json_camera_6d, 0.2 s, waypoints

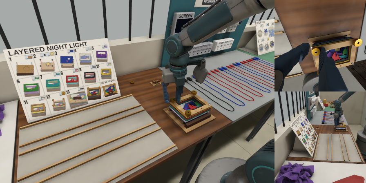R 174 34 682, 10 81 58, 99 -12 -1, 33. Base. Camera 503, 5 -81 -59
{"arm": {"position": [0.174, 0.034, 0.682], "rotation": [-0.059, -0.575, 0.816, 0.993, -0.117, -0.011], "gripper": 0.033}, "base": [0.000, 0.000, 0.000]}

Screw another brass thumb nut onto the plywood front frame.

{"arm": {"position": [0.171, 0.032, 0.685], "rotation": [-0.392, -0.544, 0.742, 0.915, -0.314, 0.253], "gripper": 0.000}, "base": [0.000, 0.000, 0.000]}
